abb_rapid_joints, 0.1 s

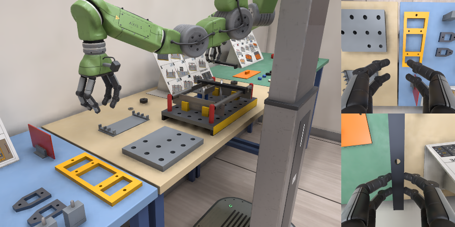R joints 35 23 35 41 138 122 17, 520 -508 968, 1 -1 -100, 8 100 -1, 19, tips 18 -18 146, 18 18 146, -18 17 146, -18 -18 146. L joints 66 -12 75 51 63 -151 -95, 253 585 1048, 0 0 -100, 1 100 0, 36, tips 18 26 146, 18 -26 146, -18 -26 146, -18 26 146. Torso joints 833. Base. Camera -372 1037 1322, 58 -72 -38, -78 -63 -1
T_ROB_R: MoveAbsJ [35.3,23.2,34.8,41.4,137.6,122.5,16.8], vmax, fine, tool0;
T_ROB_R: g_MoveTo 19.4;
T_ROB_R: Set_thumb [18.4,-17.9,145.7];
T_ROB_R: Set_index [18.4,17.6,145.8];
T_ROB_R: Set_middle [-18.4,17.3,145.7];
T_ROB_R: Set_ring [-18.4,-18.1,145.6];
T_ROB_L: MoveAbsJ [66.2,-12.4,75.1,51.0,62.5,-150.7,-94.6], vmax, fine, tool0;
T_ROB_L: g_MoveTo 35.9;
T_ROB_L: Set_thumb [18.4,26.0,146.3];
T_ROB_L: Set_index [18.4,-25.9,146.5];
T_ROB_L: Set_middle [-18.4,-25.7,146.4];
T_ROB_L: Set_ring [-18.4,25.8,146.4];
Set_torso [833.2];
Set_base [0.0,0.0,0.0];

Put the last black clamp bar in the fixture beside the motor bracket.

T_ROB_R: MoveAbsJ [38.1,23.4,40.8,40.1,132.0,131.4,13.1], vmax, fine, tool0;
T_ROB_R: g_MoveTo 4.5;
T_ROB_R: Set_thumb [18.4,7.3,133.9];
T_ROB_R: Set_index [18.4,-17.3,126.8];
T_ROB_R: Set_middle [-18.4,-17.3,126.9];
T_ROB_R: Set_ring [-18.4,16.3,126.8];
T_ROB_L: MoveAbsJ [66.2,-12.2,74.9,51.0,62.4,-150.6,-94.7], vmax, fine, tool0;
T_ROB_L: g_MoveTo 36.0;
T_ROB_L: Set_thumb [18.4,25.3,146.3];
T_ROB_L: Set_index [18.4,-25.5,146.4];
T_ROB_L: Set_middle [-18.4,-25.4,146.3];
T_ROB_L: Set_ring [-18.4,25.4,146.3];
